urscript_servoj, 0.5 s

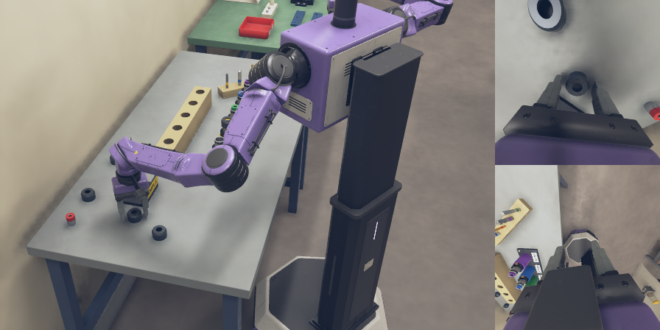R joints 147 97 43 120 -46 -125 113, 390 -419 273, 0 0 -100, -68 -73 0, 54. L joints 133 126 34 100 -90 -93 -6, 285 578 24, 0 1 -100, 40 92 1, 57. Torso joints 827. Base. Camera -848 1182 1125, 59 -55 -60, -67 -74 1
servoj([2.5620, 1.6863, 0.7441, 2.0916, -0.8012, -2.1904, 1.9673]) # right
rq_move(109) # right
servoj([2.3266, 2.2001, 0.5980, 1.7507, -1.5721, -1.6245, -0.1110]) # left
rq_move(101) # left
set_torso([0.827])
set_base([0.000, 0.000, 0.0000])

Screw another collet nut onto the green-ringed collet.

servoj([2.5622, 1.6850, 0.7438, 2.0909, -0.8007, -2.1901, 1.9676]) # right
servoj([2.3358, 2.2020, 0.5790, 1.7394, -1.5869, -1.6045, -0.1211]) # left
set_base([0.000, 0.000, -0.0002])
